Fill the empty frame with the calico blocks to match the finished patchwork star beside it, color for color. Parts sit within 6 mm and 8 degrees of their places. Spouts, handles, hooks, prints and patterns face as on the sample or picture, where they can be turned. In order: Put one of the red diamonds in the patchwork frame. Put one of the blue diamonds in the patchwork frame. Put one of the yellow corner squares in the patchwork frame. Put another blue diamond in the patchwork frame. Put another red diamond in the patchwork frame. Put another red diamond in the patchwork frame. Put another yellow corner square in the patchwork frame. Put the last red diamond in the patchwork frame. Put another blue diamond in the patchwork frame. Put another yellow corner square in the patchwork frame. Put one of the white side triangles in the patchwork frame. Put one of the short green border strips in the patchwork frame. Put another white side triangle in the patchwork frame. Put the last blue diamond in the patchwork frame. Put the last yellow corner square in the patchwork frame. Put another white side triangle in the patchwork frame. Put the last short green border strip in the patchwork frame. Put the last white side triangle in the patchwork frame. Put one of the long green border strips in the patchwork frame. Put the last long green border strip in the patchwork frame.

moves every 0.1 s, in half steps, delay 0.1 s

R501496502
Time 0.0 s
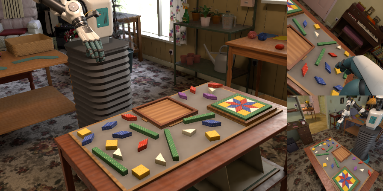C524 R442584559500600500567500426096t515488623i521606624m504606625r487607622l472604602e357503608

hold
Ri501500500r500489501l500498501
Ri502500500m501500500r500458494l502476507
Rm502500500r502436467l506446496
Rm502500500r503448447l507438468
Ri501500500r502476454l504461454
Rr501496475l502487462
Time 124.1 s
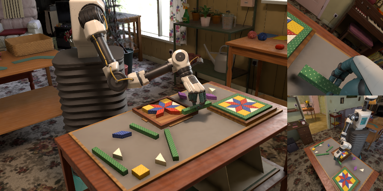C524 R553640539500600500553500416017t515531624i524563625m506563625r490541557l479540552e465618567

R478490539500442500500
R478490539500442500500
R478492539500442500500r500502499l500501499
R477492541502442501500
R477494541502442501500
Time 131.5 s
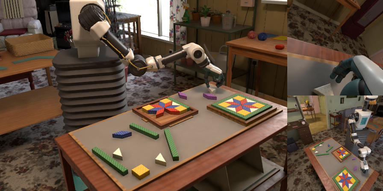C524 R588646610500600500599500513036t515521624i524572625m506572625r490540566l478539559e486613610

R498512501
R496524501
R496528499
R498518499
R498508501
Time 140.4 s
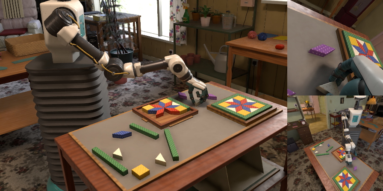C524 R561652575500600500600500505020t515528624i524564625m506564625r490540565l479540558e459608585

R497482503r500500497l500500498
R498468501l500500498
R496460501500498500500r500500497l500501498
R483452493500494500500
R467452486500492500500r500501497l500501498
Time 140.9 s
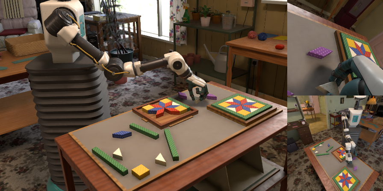C524 R561647576500600500600500505020t515529624i524564625m506564625r490540561l479540555e459608586

R445458473500486500500
R431466467500482500500
R414476458500478500500r500501498l500501498
R407482454502476501500
R404488451501474502500
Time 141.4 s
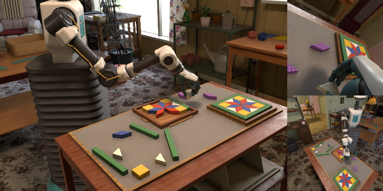C524 R547639569501600500598499517020t515529624i524564625m506564625r490541558l478541552e450615579

R402492450499472502500r499501499
R402498452499474502500
R402502452500474500500
R402506450502474501500
R404508451502474501500
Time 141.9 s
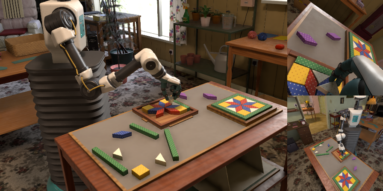C524 R524638556501600499592499538020t515529624i524564625m506564625r490542556l478542551e431623558

R413512455501476502500
R423514463499480502500
R441518472500484500500
R457518483502488501500
R478510491
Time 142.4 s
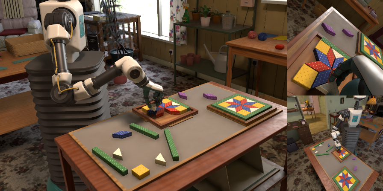C524 R504641546501600499583500555020t515529624i524564625m506564625r490542556l478542551e408615530

R492502498
hold
hold
hold
hold
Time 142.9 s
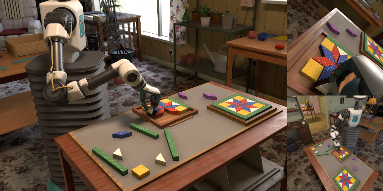C524 R501643545500600501582500557020t515529624i524564625m506564625r490542556l478542551e405612526

R499498502
R501498502
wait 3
R499506502498498499500
R499514502498496499500
R499522502
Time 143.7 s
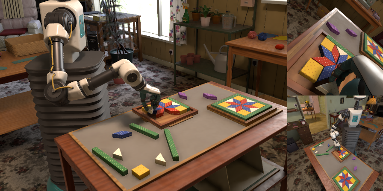C524 R501644545500600500582500558020t515529624i524564625m506564625r490542556l478542551e405612527

R499522502
R498518501
R498512499
hold
hold
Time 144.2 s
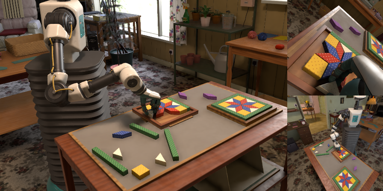C524 R501649545500600500581500559020t515529624i524564625m506564625r490542556l478542551e404615529

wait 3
R498498501t500506499i499497499m500497499
R496500501t500501500i500499500m500499500
Rt500498500i500502500m500502500
Rt500496500i500504500m500504500
hold
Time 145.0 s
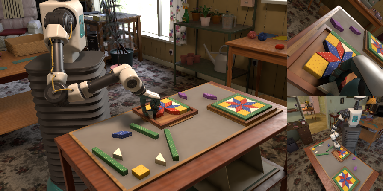C524 R501649544501600500581500559022t515528624i524565626m506565626r490542556l478542551e404614529

hold
Rm500501500
R498498501502500499500t500498500
R496496499510500488500
R494494498517498478500t501497500
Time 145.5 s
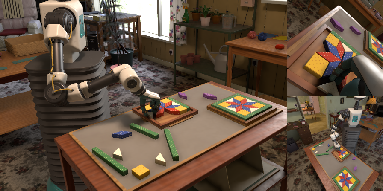C524 R501649544501600500581499559027t515525624i524568625m506568625r490542556l478542551e404614529

R492492498521498471500
R494492500521500471500
R506494508514502479500
R522498519
R529498523
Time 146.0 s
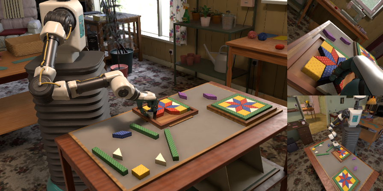C524 R500648544520597514578476557030t515523624i524568625m506568625r490542556l478542551e394603517

R523500519
R516498511t500501500i500501500m500501500r500499502l500499501
Rt500502500
R499492502r500498502l500500502
R496488501499500502500t499501500r500498503l500500503
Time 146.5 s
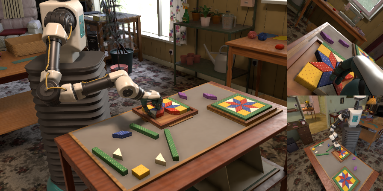C524 R505648548521597515578474557030t516523624i524568625m506569625r490541557l478541552e398610524

R498486501496500507500t499501500r500499506l501499503
R501486502490500512500l501497504
R503490505491500510500r500500503l501498504
R501494502r500500502
Rr500500502
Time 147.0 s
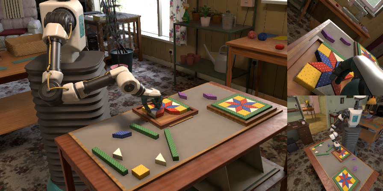C524 R505646548515598511579481558029t515525624i524569625m506569625r490540563l478539557e400611525

Rl500500502
Rr500501502
R497492497499496504500t500494500i500506500m500506500
R489486488493486508500
R480480475490476512500
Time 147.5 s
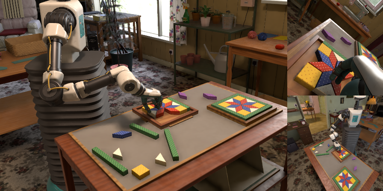C524 R504646547514598510579482559031t515524624i524570625m506570625r490540566l478539560e401611524

R469478464488464513500
R460480453488456513500
R453482447486448511500
R449488441487444509500
R447490438493442504500
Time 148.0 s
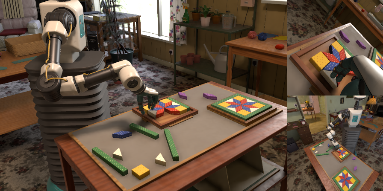C524 R496642537502600503558497581040t515519624i524575625m506575625r490541566l478539560e404597512

R447494438498444501500
R447496438502444501500
R447500438502444501500
R447504438500444500500
R449510441498446501500
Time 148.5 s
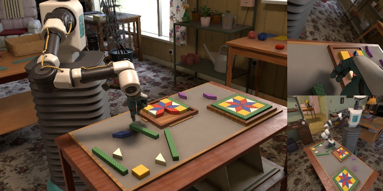C524 R483641521501600501513499599041t515519624i524575625m506575625r490541566l478539560e405585505

R453514447498450501500
R463516458499458502500
R472518469499470502500
R482514482500482500500
R492506493498492499500
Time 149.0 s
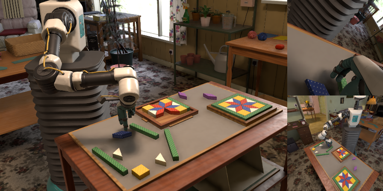C524 R473645509500600501475499597041t515519624i524575625m506575625r490541566l478539560e407587506

hold
hold
hold
R499514502
R499528502
